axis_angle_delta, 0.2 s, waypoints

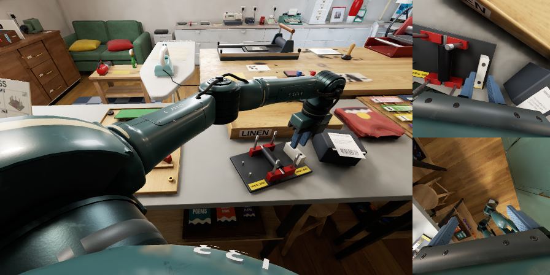R 319 -362 1094, -2 0 -100, -85 -53 1, 110. L 617 99 921, 0 -1 -100, 87 -50 0, 27. Base. Head 41 42. Camera 92 55 1329, 56 49 -67, 66 -75 0

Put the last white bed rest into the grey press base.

right position: 0.0 0.0 0.0
left position: -0.5 0.7 5.1; rotation: -0.19 0.16 0.97 1.0; gripper: 3.4
base: 0.0 0.0 0.0
